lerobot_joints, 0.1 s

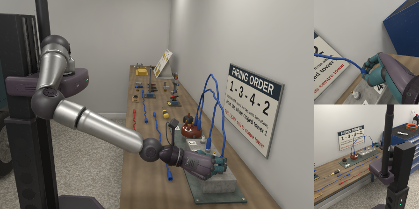R joints 71 112 77 61 55 9 -84, 721 -299 911, 76 57 -30, 61 -79 4, 8, tips 16 35 123, 25 58 126, 6 58 125, -10 43 56, -22 41 51. Torso joints 798. Base. Camera 525 -988 1329, -3 95 -32, 100 5 5
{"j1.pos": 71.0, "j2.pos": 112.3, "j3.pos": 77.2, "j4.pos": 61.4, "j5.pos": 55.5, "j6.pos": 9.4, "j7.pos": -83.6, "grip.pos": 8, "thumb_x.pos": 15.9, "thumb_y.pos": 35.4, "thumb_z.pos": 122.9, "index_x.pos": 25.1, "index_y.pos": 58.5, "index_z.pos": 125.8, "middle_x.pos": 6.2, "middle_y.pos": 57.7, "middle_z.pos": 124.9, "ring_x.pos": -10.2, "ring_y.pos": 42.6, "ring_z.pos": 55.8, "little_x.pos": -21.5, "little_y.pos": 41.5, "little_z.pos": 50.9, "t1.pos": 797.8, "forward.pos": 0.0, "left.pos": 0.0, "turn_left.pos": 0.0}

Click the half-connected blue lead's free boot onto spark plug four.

{"j1.pos": 70.5, "j2.pos": 113.1, "j3.pos": 76.6, "j4.pos": 60.9, "j5.pos": 55.3, "j6.pos": 9.2, "j7.pos": -83.7, "grip.pos": 0, "thumb_x.pos": 22.9, "thumb_y.pos": 82.2, "thumb_z.pos": 91.1, "index_x.pos": 17.9, "index_y.pos": 30.1, "index_z.pos": 110.8, "middle_x.pos": 4.5, "middle_y.pos": 32.3, "middle_z.pos": 108.5, "ring_x.pos": -10.6, "ring_y.pos": 42.2, "ring_z.pos": 56.0, "little_x.pos": -21.1, "little_y.pos": 41.4, "little_z.pos": 51.0, "t1.pos": 796.9, "forward.pos": -0.1, "left.pos": -0.1, "turn_left.pos": 0.0}
